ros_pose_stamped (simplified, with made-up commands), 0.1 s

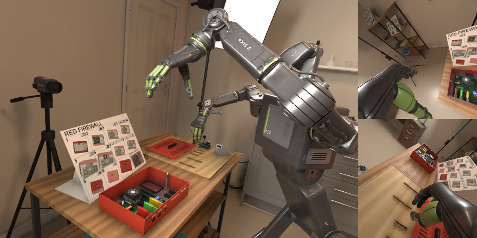R 247 -467 132, 1 1 -100, 66 75 2, 14, tips 15 32 125, 24 61 125, 6 62 125, -10 40 66, -21 39 59. L 578 120 479, 0 0 -100, -100 0 0, 96, tips 15 12 123, 21 -106 124, 4 -106 125, -13 -107 122, -28 -104 102. Base. Camera 708 723 568, -25 -93 -25, -97 23 11
right_pose: {position: {x: 0.2475, y: -0.4670, z: 0.1319}, orientation: {x: 0.353, y: 0.936, z: 0.009, w: 0.003}}
right_gripper: {position: 0.0143}
right_thumb: {thumb_x: 0.0151, thumb_y: 0.0321, thumb_z: 0.1247}
right_index: {index_x: 0.0236, index_y: 0.0612, index_z: 0.1252}
right_middle: {middle_x: 0.0062, middle_y: 0.0616, middle_z: 0.1251}
right_ring: {ring_x: -0.0099, ring_y: 0.0402, ring_z: 0.0664}
right_little: {little_x: -0.0214, little_y: 0.0389, little_z: 0.0595}
left_pose: {position: {x: 0.5776, y: 0.1196, z: 0.4785}, orientation: {x: 0.707, y: -0.707, z: -0.001, w: 0.000}}
left_gripper: {position: 0.0960}
left_thumb: {thumb_x: 0.0151, thumb_y: 0.0120, thumb_z: 0.1231}
left_index: {index_x: 0.0211, index_y: -0.1056, index_z: 0.1242}
left_middle: {middle_x: 0.0040, middle_y: -0.1062, middle_z: 0.1253}
left_ring: {ring_x: -0.0125, ring_y: -0.1069, ring_z: 0.1215}
left_little: {little_x: -0.0281, little_y: -0.1044, little_z: 0.1022}
base: {forward: 0.0000, left: 0.0000, turn_left: 0.000}

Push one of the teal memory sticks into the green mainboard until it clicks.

right_pose: {position: {x: 0.2127, y: -0.5152, z: 0.1316}, orientation: {x: 0.369, y: 0.929, z: 0.009, w: 0.003}}
right_gripper: {position: 0.0146}
right_thumb: {thumb_x: 0.0154, thumb_y: 0.0320, thumb_z: 0.1248}
right_index: {index_x: 0.0234, index_y: 0.0617, index_z: 0.1251}
right_middle: {middle_x: 0.0062, middle_y: 0.0618, middle_z: 0.1253}
right_ring: {ring_x: -0.0099, ring_y: 0.0395, ring_z: 0.0658}
right_little: {little_x: -0.0209, little_y: 0.0389, little_z: 0.0589}
left_pose: {position: {x: 0.5778, y: 0.1198, z: 0.4786}, orientation: {x: 0.707, y: -0.707, z: -0.001, w: 0.000}}
base: {forward: 0.0000, left: 0.0001, turn_left: 0.000}
